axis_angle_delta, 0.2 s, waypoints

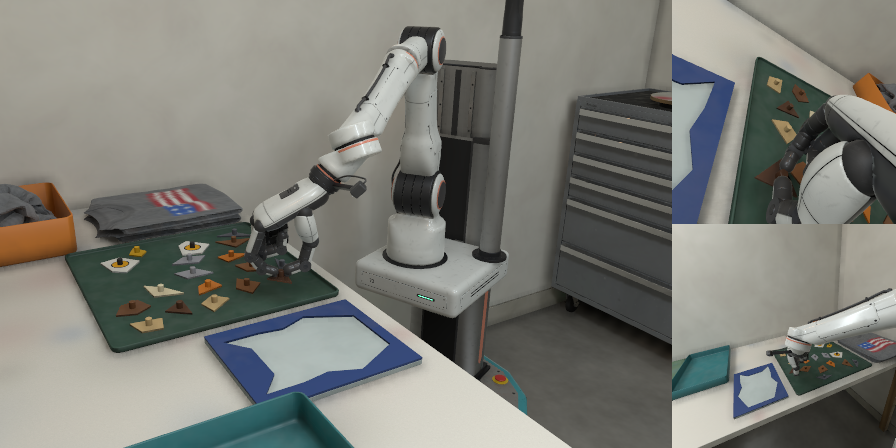R 604 11 51, 4 -4 -100, 74 -67 5, 0, tips 24 51 154, 26 80 156, 9 64 91, -14 60 81, -31 58 74. Base. Camera 1448 772 575, -75 -56 -35, -60 80 1

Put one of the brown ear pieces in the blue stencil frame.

position: 2.6 0.8 0.3; rotation: 0.02 -0.02 1.00 15.0; thumb: 0.0 0.3 -0.1; index: 0.0 -0.3 -0.2; middle: 0.0 -0.1 0.1; ring: 0.0 0.0 0.0; little: 0.1 0.0 0.0
